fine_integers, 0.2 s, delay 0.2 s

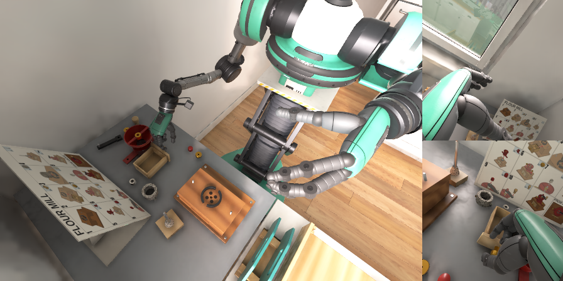R 446 -292 80, 1 24 -97, 100 -3 1, 17, tips 15 24 124, 15 69 125, 6 44 74, -10 40 66, -22 39 60. L 534 79 535, 33 -88 -35, -93 -37 4, 96, tips 15 12 123, 21 -106 124, 4 -106 125, -13 -107 122, -28 -104 102. Base. Camera 733 87 775, -48 -30 -82, -59 81 5
44565,-29239,8007,-21221,-20664,-2673,1725,1492,2432,12421,1493,6908,12507,641,4406,7424,-978,3996,6586,-2151,3924,5984,53413,7886,53490,17888,-11803,12043,9600,1505,1197,12309,2111,-10564,12424,398,-10617,12530,-1256,-10692,12154,-2812,-10437,10222,0,0,0

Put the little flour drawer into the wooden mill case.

47406,-30869,7788,-21814,-21781,-802,1706,1530,2402,12382,1466,6941,12509,635,4402,7429,-937,4002,6597,-2123,3922,6037,53430,7879,53515,17889,-11804,12041,9600,1503,1195,12310,2112,-10562,12425,398,-10616,12531,-1257,-10692,12153,-2814,-10436,10223,-4,-4,1
